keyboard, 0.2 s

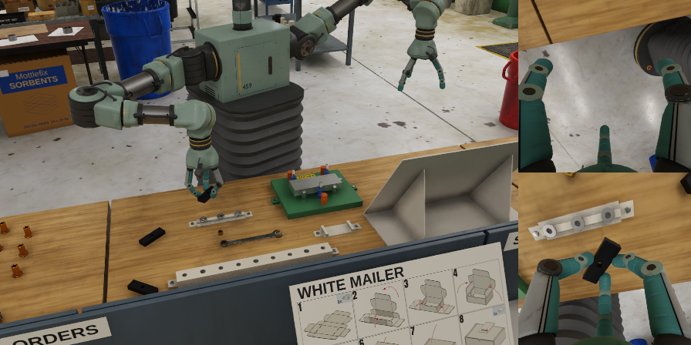R -177 720 1093, -1 100 0, -87 -1 49, 28, tips 0 -25 147, 16 10 146, -18 11 146. L 527 554 1490, 0 100 0, -83 0 -56, 142, tips 0 82 147, 71 -41 147, -71 -41 147. Base. Camera 788, -2 52 86, 100 3 0

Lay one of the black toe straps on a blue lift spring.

R> d45 r8 s4 q5 x15
